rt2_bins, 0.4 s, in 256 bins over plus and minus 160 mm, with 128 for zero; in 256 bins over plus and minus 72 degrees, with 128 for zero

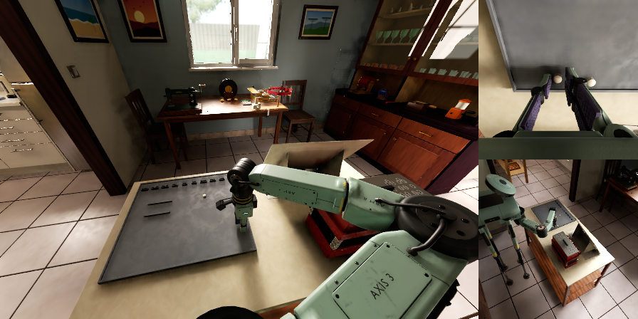R 584 -67 32, 0 0 -100, 100 6 0, 25. Base. Camera 243 -11 571, 81 -11 -58, -13 -99 0

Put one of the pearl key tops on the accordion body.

0 128 128 128 128 128 128 238 128 128 128
